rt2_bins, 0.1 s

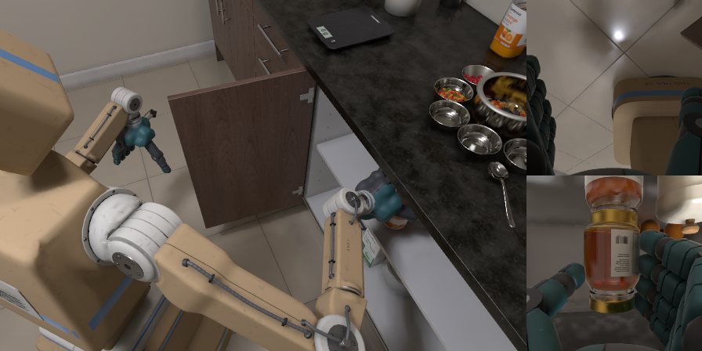R 570 -650 695, 73 -52 -45, 58 81 0, 59, tips 0 -47 180, 43 38 184, 14 38 184, -14 38 184, -43 38 184. L 503 242 493, -12 0 -99, 0 -100 0, 156, tips 0 97 180, 43 -93 183, 14 -93 183, -14 -93 183, -43 -93 183. Camera -110 -536 1543, 55 26 -80, 40 -92 -2

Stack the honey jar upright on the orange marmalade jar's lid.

0 128 128 128 128 128 128 156 128 124 128 128 131 128 128 131 128 128 131 128 128 131 128 128 128 128 128 128 128 0 128 128 128 128 128 128 128 128 128 128 128 128 128 128 128
